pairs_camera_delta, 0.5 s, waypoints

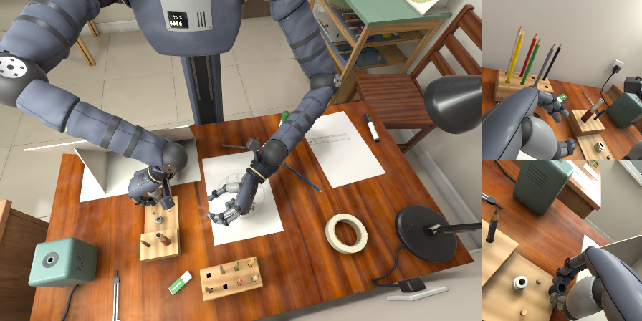R -269 120 699, -3 51 86, -99 13 -11, 13, tips 15 32 124, 24 59 125, 6 61 125, -10 41 57, -22 41 52. L -77 124 627, -91 32 28, -14 -85 50, 33, tips 15 -23 124, 24 -71 125, 6 -71 125, -10 -40 66, -21 -39 60. Base. Camera 708, 3 -51 -86

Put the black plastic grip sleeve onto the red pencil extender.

R: position x=+2 y=-40 z=-70 grip=-13 thumb thumb_x=+1 thumb_y=+12 thumb_z=-3 index index_x=-1 index_y=-6 index_z=-2 middle middle_x=+0 middle_y=-7 middle_z=-3 ring ring_x=+0 ring_y=+1 ring_z=-1 little little_x=+0 little_y=+0 little_z=+0 | L: position x=+0 y=+0 z=+0 rotation rx=-0.1 ry=-0.1 rz=-0.1 grip=+1 thumb thumb_x=+0 thumb_y=+0 thumb_z=+0 index index_x=+0 index_y=+0 index_z=+0 middle middle_x=+0 middle_y=+1 middle_z=+0 ring ring_x=+0 ring_y=+0 ring_z=+1 little little_x=+0 little_y=+0 little_z=+1 | base forward=+0 left=+0 turn_left=+0.0
